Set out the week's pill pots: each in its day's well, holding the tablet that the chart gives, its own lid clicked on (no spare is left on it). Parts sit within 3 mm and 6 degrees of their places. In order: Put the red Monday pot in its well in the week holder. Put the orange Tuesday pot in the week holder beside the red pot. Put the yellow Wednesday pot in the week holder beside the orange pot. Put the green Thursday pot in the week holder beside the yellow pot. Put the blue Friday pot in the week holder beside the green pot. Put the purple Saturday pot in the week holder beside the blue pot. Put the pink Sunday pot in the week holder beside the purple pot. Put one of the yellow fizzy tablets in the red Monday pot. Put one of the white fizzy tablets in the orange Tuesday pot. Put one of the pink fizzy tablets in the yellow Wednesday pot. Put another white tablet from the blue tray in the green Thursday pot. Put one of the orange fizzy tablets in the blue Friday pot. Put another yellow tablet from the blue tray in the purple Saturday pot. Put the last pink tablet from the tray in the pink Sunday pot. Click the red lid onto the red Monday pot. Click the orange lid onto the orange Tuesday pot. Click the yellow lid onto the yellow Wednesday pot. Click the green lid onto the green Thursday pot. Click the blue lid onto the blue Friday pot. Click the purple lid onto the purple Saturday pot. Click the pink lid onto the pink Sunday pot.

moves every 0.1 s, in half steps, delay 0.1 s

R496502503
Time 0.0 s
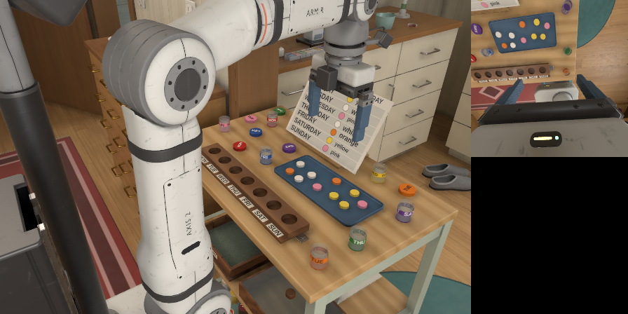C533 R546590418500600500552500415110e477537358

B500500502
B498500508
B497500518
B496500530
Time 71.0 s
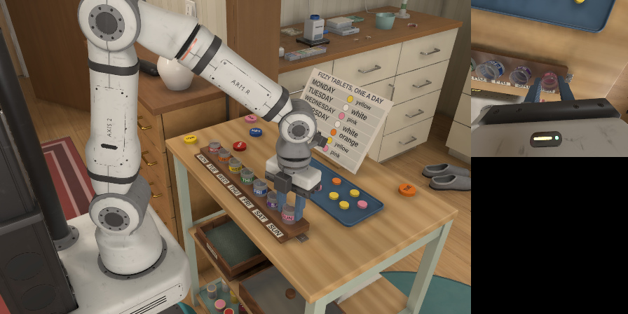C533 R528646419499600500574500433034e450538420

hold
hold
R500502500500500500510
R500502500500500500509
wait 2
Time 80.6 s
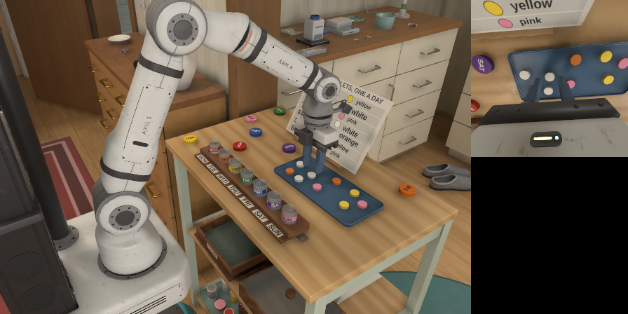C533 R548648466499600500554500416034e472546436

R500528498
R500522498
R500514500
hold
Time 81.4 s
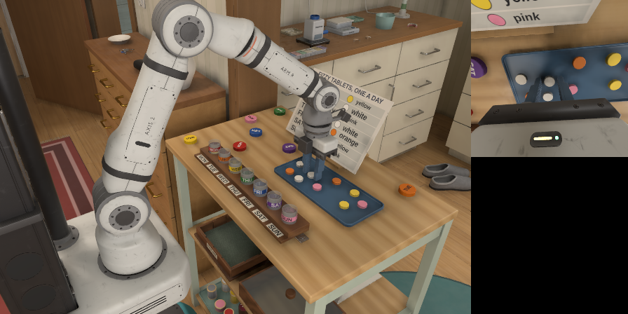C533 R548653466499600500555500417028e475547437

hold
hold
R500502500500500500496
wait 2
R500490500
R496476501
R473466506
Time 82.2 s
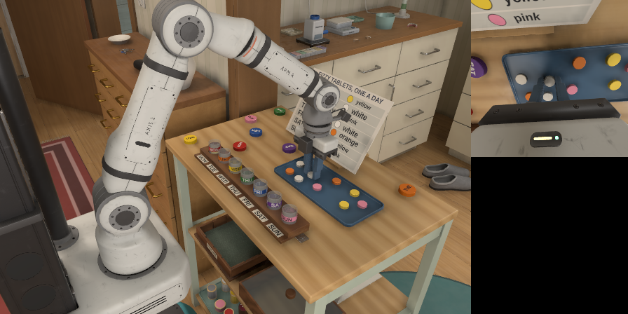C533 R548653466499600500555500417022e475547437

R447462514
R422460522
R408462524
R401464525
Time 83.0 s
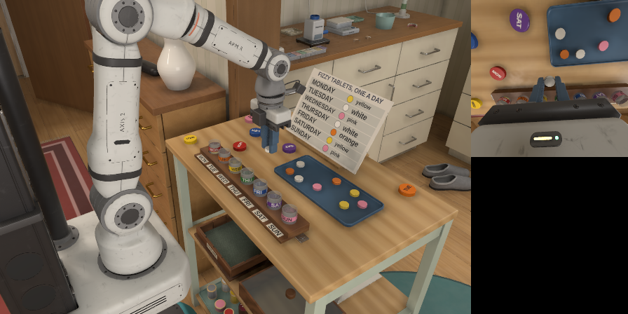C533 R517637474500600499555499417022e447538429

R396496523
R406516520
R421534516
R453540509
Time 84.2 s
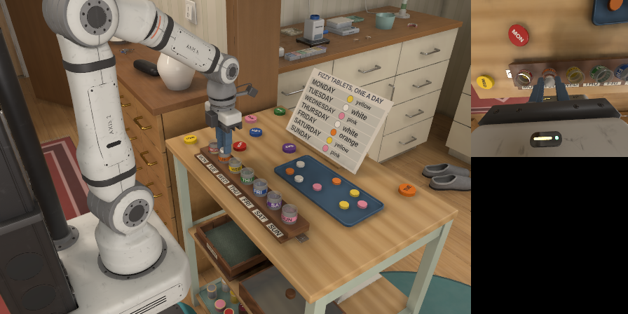C533 R490642481500600500555500417022e435537422

R498506500500502500508
hold
hold
hold
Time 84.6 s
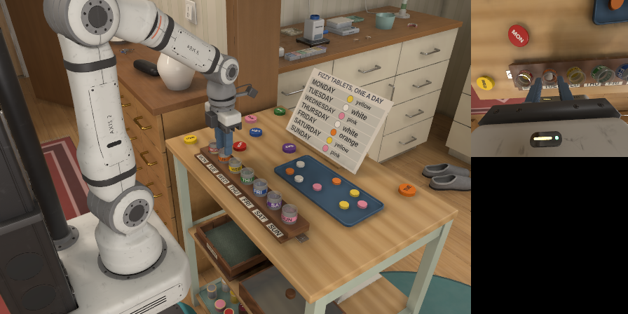C533 R490642481500600500554500416031e436537422

hold
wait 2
R504488499
R511472494500502500504
R538464482
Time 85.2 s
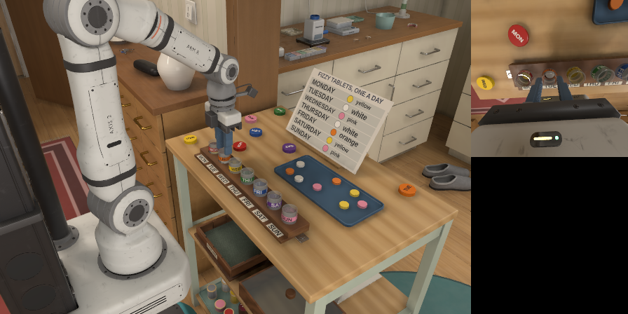C533 R490641481500600499554500416030e435537422

R566466470500504500500
R587478463500504500500
R593490458500504500500
R595506456500504498500
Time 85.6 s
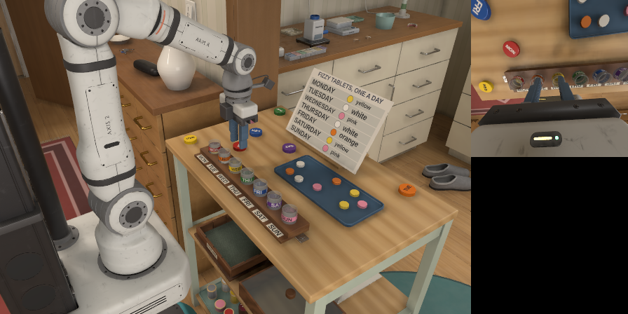C533 R502634475499600500552500415034e437537422

R596518455498504498500
R596526455498504498500
R595530456
R593530456500502498500
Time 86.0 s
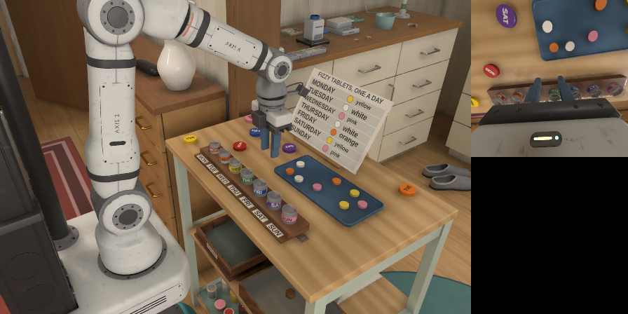C533 R522636466499600500550500413034e448538428

R593532458500502498500
R587534459
R577536462500502498500
R555532474
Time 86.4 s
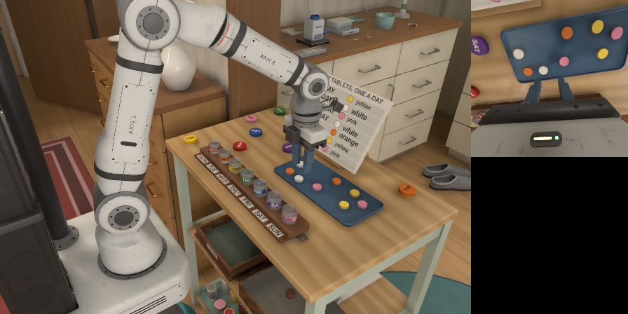C533 R541642457499600500549500413034e463542430

R532524485500502500500
R513514494
hold
hold
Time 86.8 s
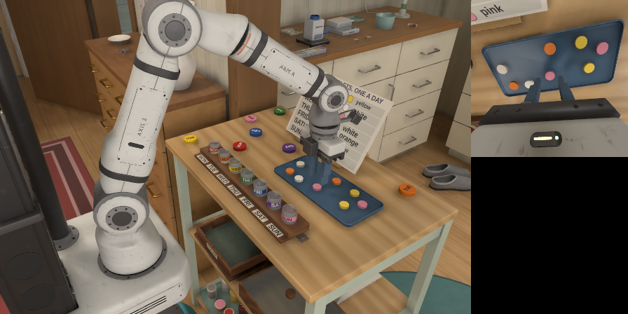C533 R549647453499600500547501412034e471545431

hold
R500512500
R500520502
R500526502
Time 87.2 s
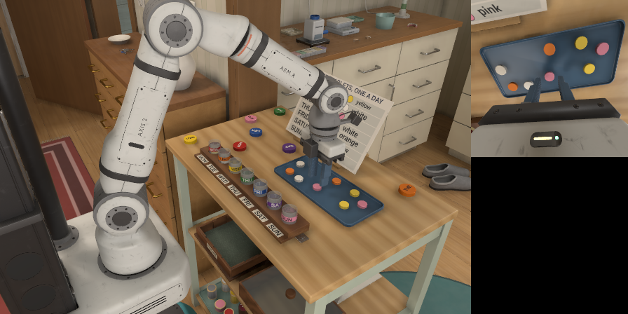C533 R549648453499600500547500412034e471545431

R498528500
R498522500
R500514500
hold
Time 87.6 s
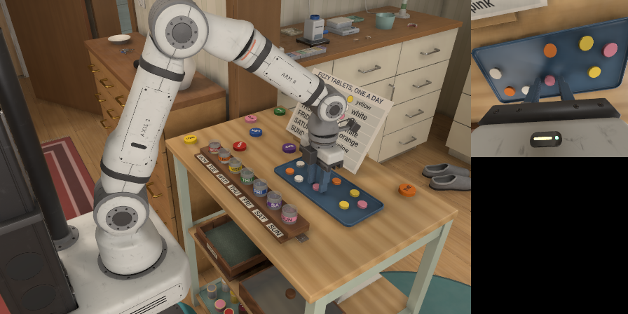C533 R549653453499600500547500412034e474546432

hold
R500502500498500498485
hold
R500502500500500500500
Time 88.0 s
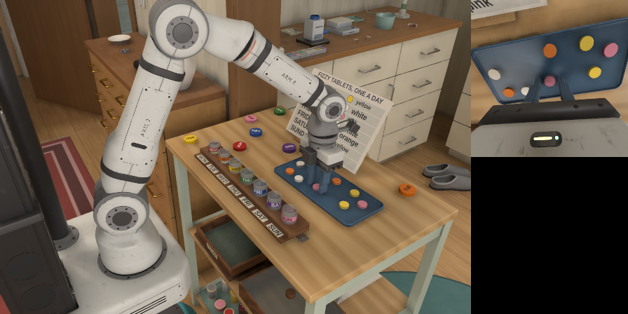C533 R549653453500600499547499412034e474546432

hold
hold
hold
hold
R500502500500500500496
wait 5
R500490500
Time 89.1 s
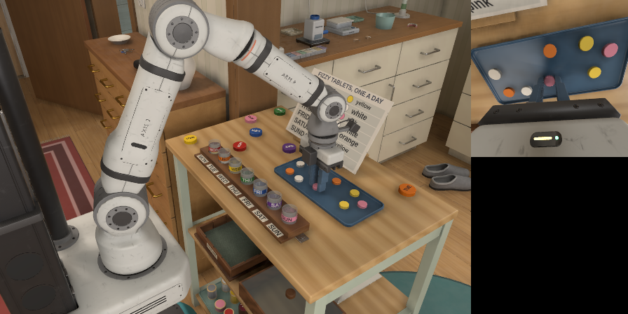C533 R549653453500600500547500412022e474546432

R496476501500502500500
R477462505500512500500
R455456513500520500500
R434452520500526500500
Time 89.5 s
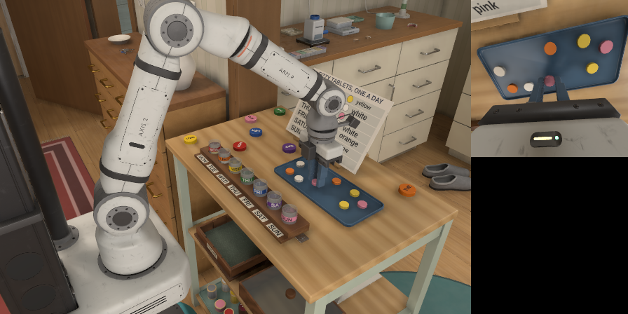C533 R548649453500600500544500410022e470544431

R421454524500530500500
R413456525500532502500
R409460526500532502500
R407468526500532502500
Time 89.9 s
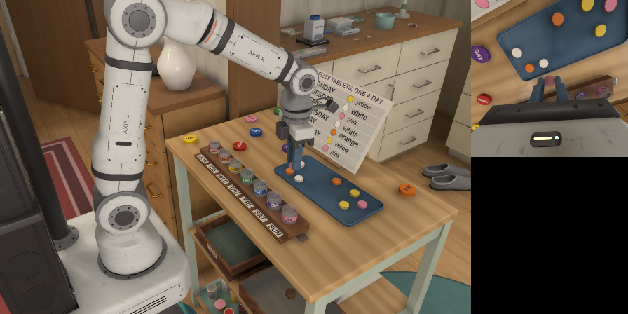C533 R532638458501600499524499403022e454539428

R403476529502532502500
R403490529502534502500
R405504528500534502500
R417526524500532502500
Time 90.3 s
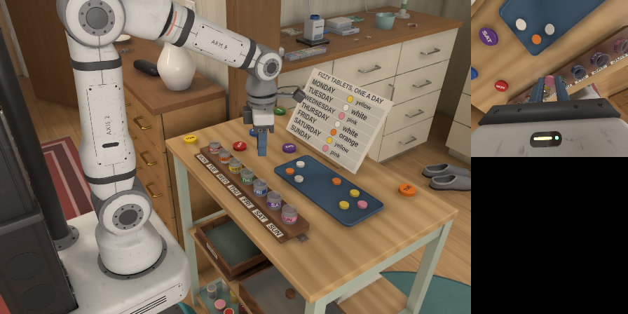C533 R512632464500600500500500400022e437537422

R432544520500528502500
R461546512500518502500
R485536506
R498522500502502500500
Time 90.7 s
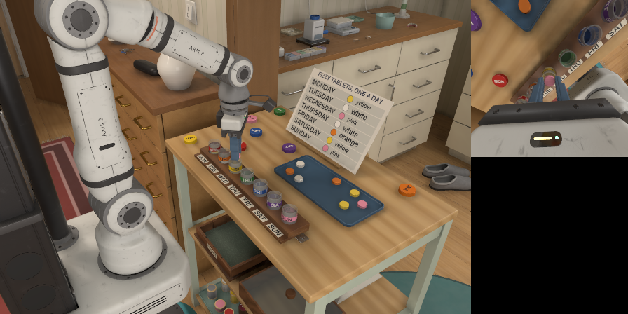C533 R497639468500600499481499402022e433537419

hold
R500502500
hold
hold
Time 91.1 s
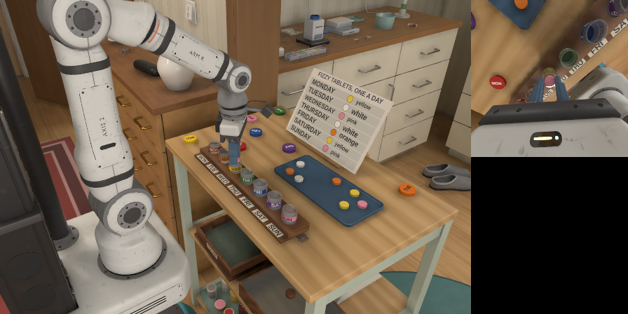C533 R497642468500600500480500402022e433537420

hold
R500506500
R502508500498500500510
R502506500498500500508
R502506500500500500500
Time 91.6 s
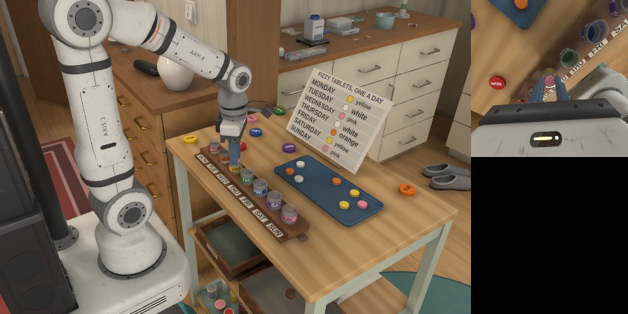C533 R497642468500600499480499402025e434537420

hold
hold
hold
R506486501500504500500
R517468504500512500505
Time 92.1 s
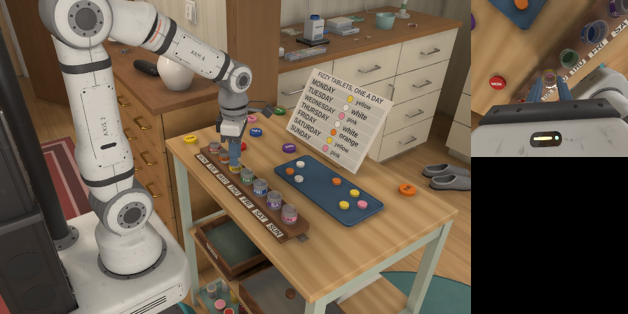C533 R497642468500600499480499402029e434537420

R548456511500522500500
R580458521500530500500
R601480525500534500500
R607502527500536500500
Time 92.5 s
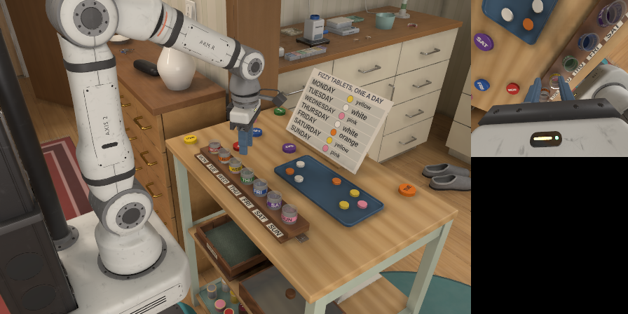C533 R507634471500600500465500406034e438537423

R609520526500538500500
R607532525500536498500
R596548522500534498500
R582558520500532498500
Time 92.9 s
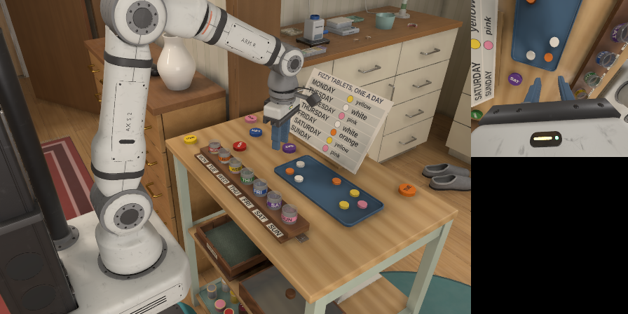C533 R530636476499600499442499419034e457541434

R555554514500524498500
R525540506500516498500
R508522501
R502510500
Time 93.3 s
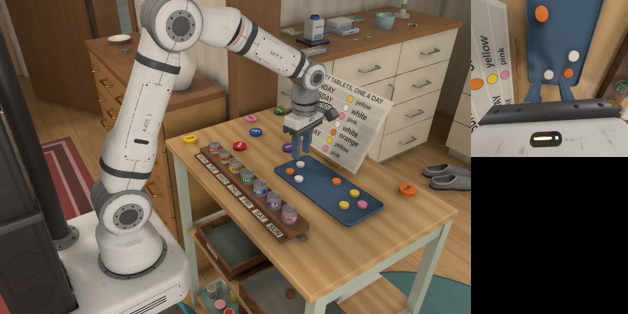C533 R542646479499600499428499431034e470546440

hold
hold
R498510500
R498520500
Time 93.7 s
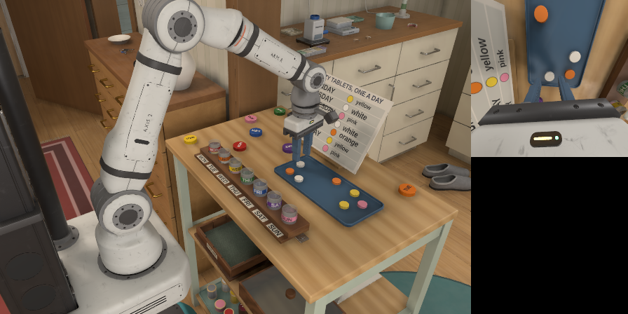C533 R542647479500600499427499431034e470546440

R498526502
R500528502
R500522500
R500514498
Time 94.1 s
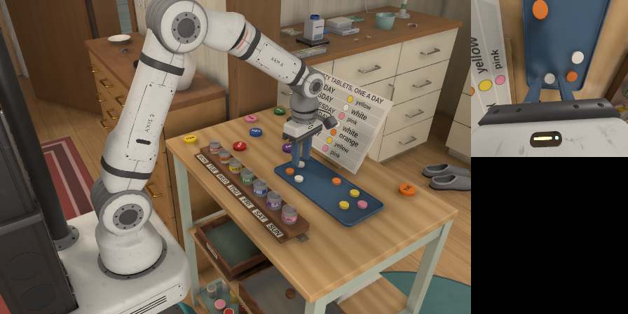C533 R542652479500600499427499431034e472547441

R500506500502500500500
R500504500
hold
R500502500500500500485
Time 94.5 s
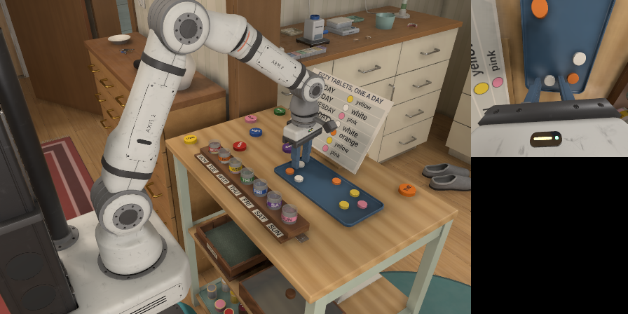C533 R542653479500600500427500431034e473547441

hold
hold
hold
hold
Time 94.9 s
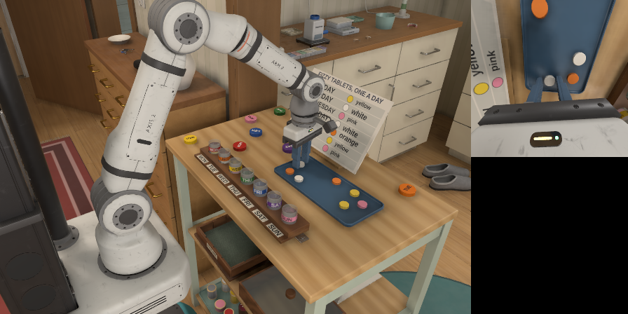C533 R542653479500600500427500431023e473547441

hold
R500502500500500500496
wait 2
R500488500
R495470497500496500500
R480452487500486500500
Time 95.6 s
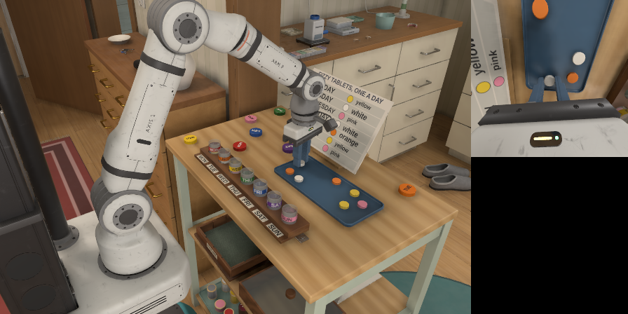C533 R542651479500600500428500431022e472547441

R460440476500476500500
R442438464500470500500
R431446458500468500500
R422458451498468502500
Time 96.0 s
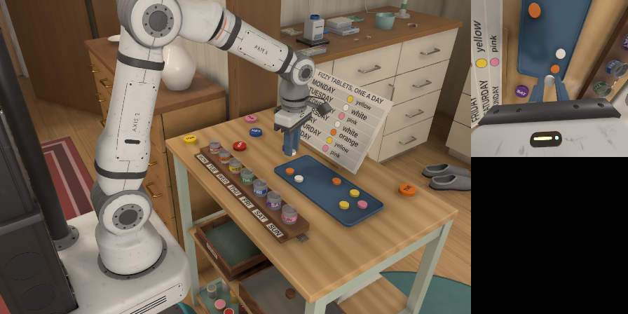C533 R533639473501600500441500419022e461542435

R418468450498468502500
R413484448498466500500
R415500448500466500500
R424524453500468502500
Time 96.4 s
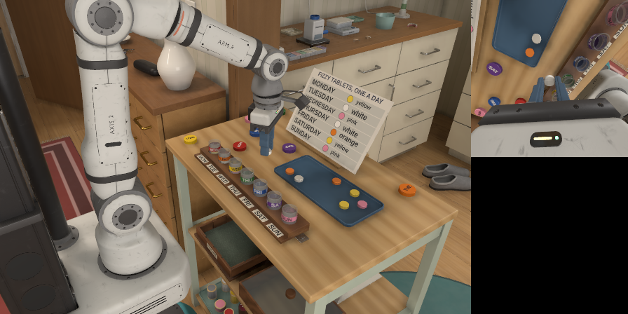C533 R515633463501600500463500407022e442538425

R440542462498472502500
R467544479498482500500
R487534492500492500500
R498520498
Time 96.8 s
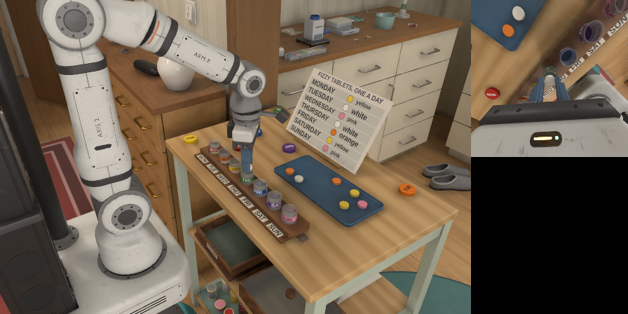C533 R505640456500600500479500402022e432537419

hold
hold
hold
R502506502
R502510502500500500510
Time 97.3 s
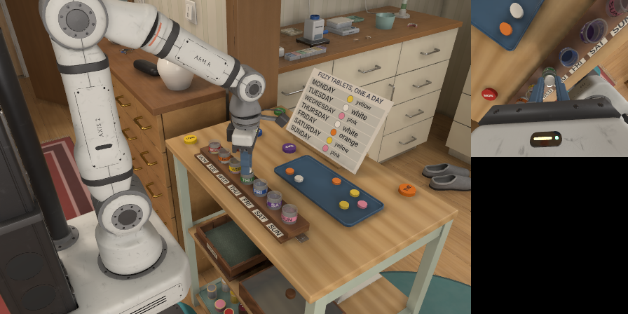C533 R504642456500600500479500402022e433537420

R502508500498500500508
hold
R500506500500500500500
hold
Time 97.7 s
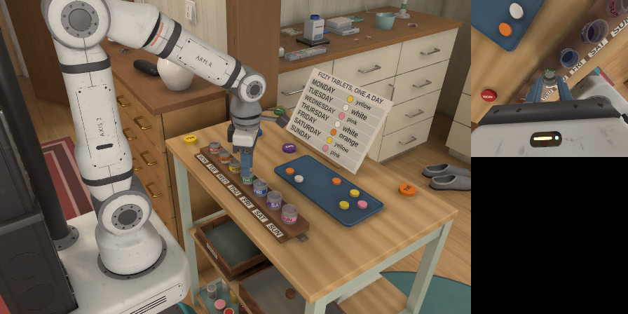C533 R505642456500600499479499402031e434537420

R500506500
hold
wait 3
R504488501500496500500
R514468502500492500504
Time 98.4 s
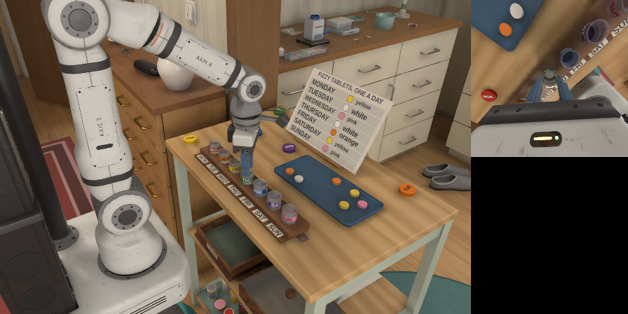C533 R505642456500600499479499402030e434537420

R545456503500484500500
R578460507500474500500
R600484507500470500500
R606508507500470500500
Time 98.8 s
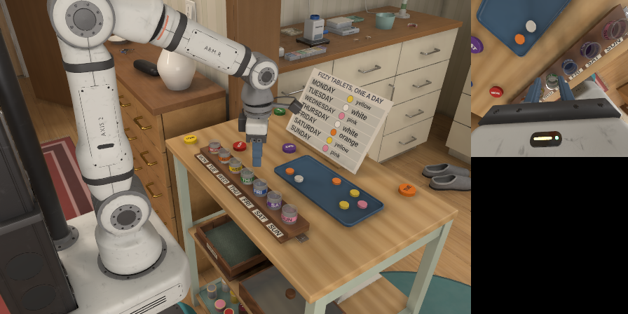C533 R514634457500600500491500400034e437537422

R608524504500470500500
R608530504500470500500
R607532502500470498500
R607534502500472498500
